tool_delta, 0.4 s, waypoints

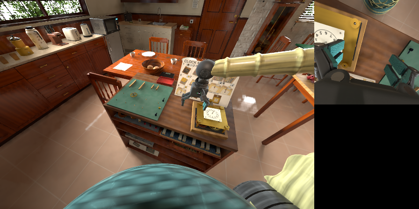R 218 458 441, -1 100 0, -96 -1 28, 112. Base. Camera 606, 0 71 70, 100 0 0

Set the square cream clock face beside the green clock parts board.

R490384483501500500501 B500500500
